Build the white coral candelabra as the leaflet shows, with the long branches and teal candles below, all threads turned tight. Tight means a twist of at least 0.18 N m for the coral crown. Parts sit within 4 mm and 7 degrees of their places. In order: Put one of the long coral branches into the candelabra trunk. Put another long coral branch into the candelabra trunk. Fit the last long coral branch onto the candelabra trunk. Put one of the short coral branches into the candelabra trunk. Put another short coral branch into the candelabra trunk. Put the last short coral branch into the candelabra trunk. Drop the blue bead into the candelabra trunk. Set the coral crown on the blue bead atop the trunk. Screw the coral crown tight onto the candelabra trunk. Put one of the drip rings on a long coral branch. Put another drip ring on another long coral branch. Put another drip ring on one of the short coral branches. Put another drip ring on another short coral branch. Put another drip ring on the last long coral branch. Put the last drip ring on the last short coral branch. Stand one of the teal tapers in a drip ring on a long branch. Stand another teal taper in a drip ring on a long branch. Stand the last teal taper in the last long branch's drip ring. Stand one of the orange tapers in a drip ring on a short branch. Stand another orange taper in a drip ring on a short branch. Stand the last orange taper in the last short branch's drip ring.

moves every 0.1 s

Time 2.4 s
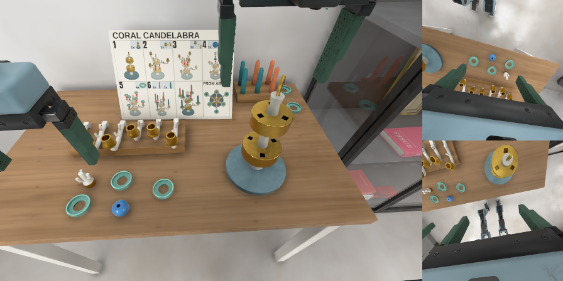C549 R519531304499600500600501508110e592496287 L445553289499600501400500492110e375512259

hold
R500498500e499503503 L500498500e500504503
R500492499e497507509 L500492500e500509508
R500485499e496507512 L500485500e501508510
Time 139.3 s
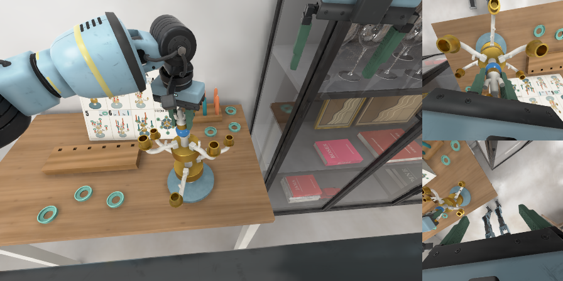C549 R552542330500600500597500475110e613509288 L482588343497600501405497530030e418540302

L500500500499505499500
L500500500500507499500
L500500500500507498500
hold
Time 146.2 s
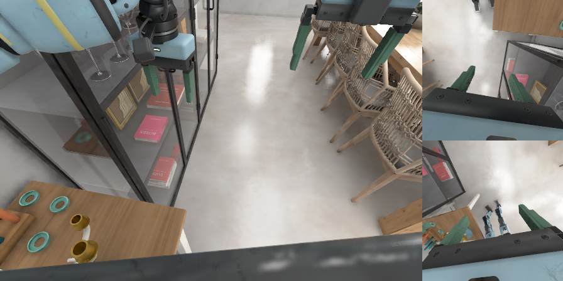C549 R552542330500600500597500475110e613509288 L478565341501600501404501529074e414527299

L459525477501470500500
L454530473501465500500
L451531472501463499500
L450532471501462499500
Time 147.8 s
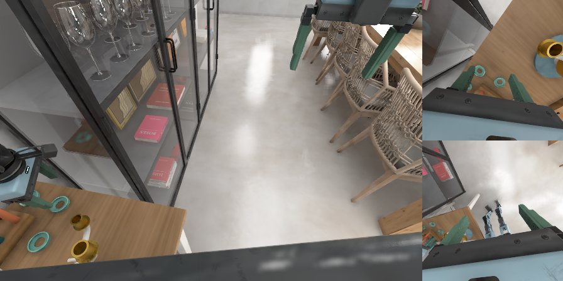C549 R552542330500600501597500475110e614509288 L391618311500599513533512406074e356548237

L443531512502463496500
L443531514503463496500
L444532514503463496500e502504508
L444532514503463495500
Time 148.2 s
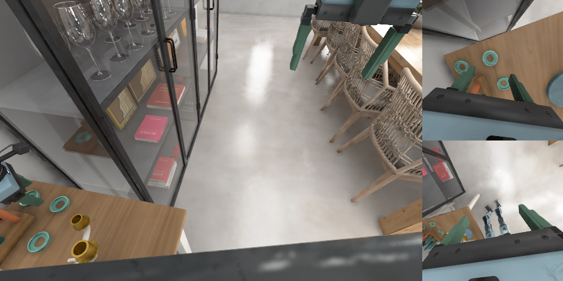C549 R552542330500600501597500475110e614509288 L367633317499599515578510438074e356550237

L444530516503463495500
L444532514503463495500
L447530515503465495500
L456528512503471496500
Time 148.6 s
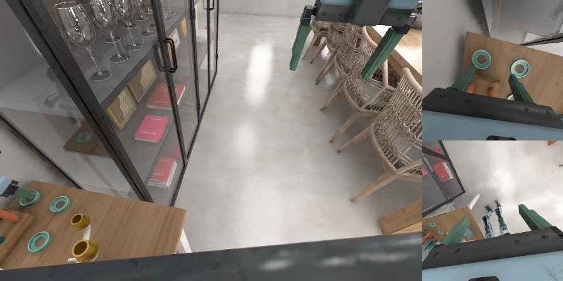C549 R552542330500600501597500475110e614509288 L343646323499598518599503488074e359556246

L469525510502479497500
L483521506501488498500
L494516504
L500509502
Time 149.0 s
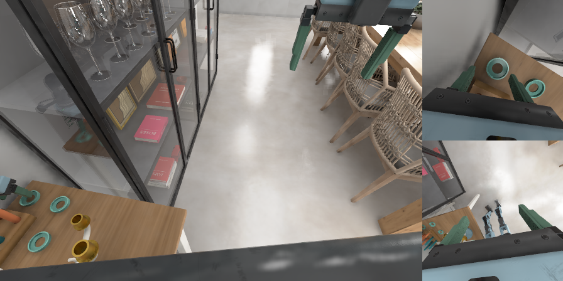C549 R552542330500600501597500475110e614509288 L334655326499598519600500509074e364564254

L501503501
hold
L501501500500500500500
hold
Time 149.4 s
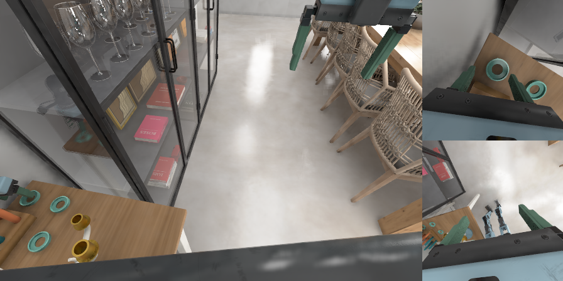C549 R552542330500600500597500475110e614509288 L334656326498598520600500509074e364565254

hold
hold
L505503503
L509507505
L509513504
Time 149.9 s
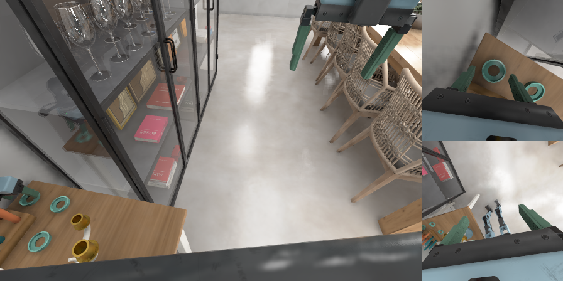C549 R552542330500600500597500475110e613509288 L337658327498598520600500509074e365565255

L504516502
L502515501
L501511500
L500506500
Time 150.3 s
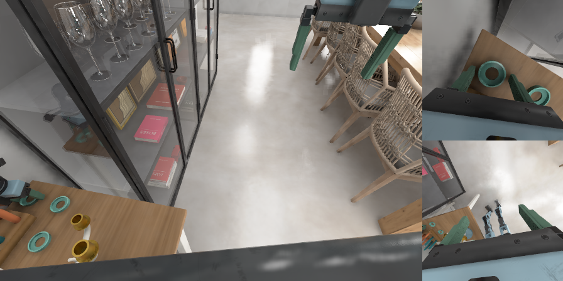C549 R552542330500600500597500475110e614509288 L337664328498598520600500509074e367569258

hold
hold
hold
hold
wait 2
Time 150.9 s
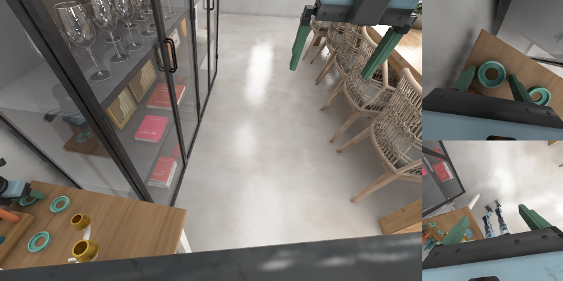C549 R552542330500600500597500475110e613509288 L337664328499598520600500509074e368570258

L500500500500500501476
hold
hold
hold
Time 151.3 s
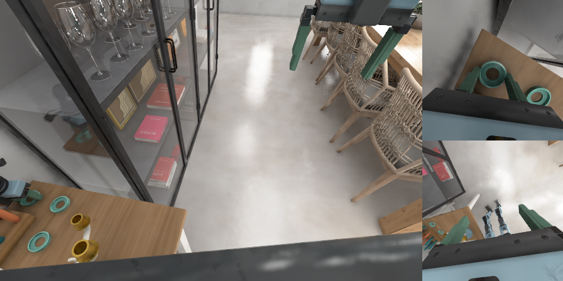C549 R552542330500600500597500475110e614509288 L337664328498598520600500509056e367569258

hold
L500493500
L502482500
L512469498499500499500
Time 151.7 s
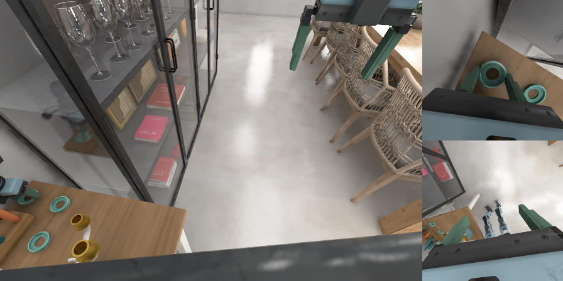C549 R552542330500600500597500475110e614509288 L338659327498598520600501509056e366567256

L526462494497500499500
L540462490494500499500
L551466487492500499500e490475485
L556469486492500499500
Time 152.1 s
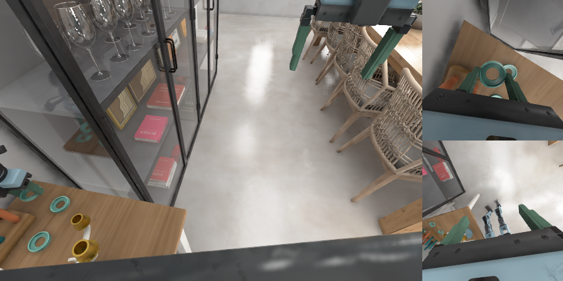C549 R552542330500600500597500475110e613509288 L356643323498599512600501509056e360555248

L557470486492500498500
L550474487493499498500
L540479490494500499500
L529484493495500499500
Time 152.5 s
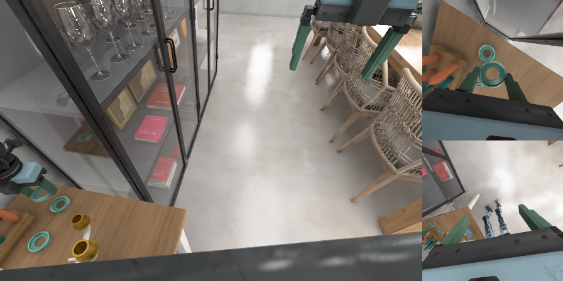C549 R552542330500600500597500475110e613509288 L375633318499600503600501509056e358551245

L520489496
L512494498498500499500
L504498499499500500500
L501500500
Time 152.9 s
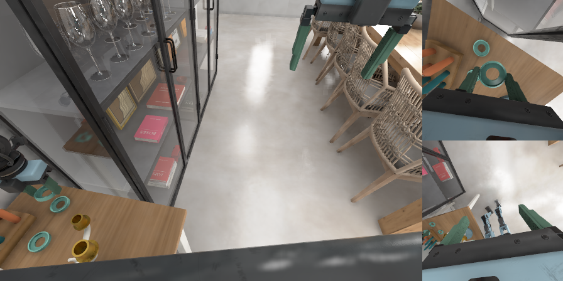C549 R552542330500600500597500475110e613509288 L379630317499600500600501509056e358550246

hold
hold
B494501500
B481505499
B468509498
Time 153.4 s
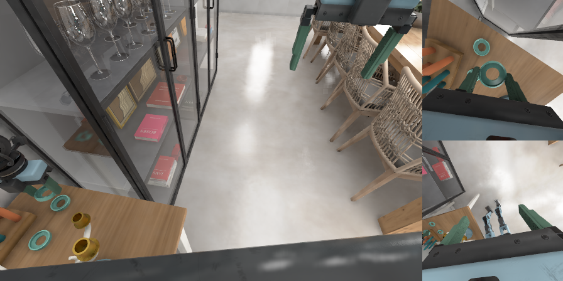C549 R552543330500600500597500475110e613509286 L379631316499600500600501509056e358550244

B463510498
B468508498
B483504499
hold
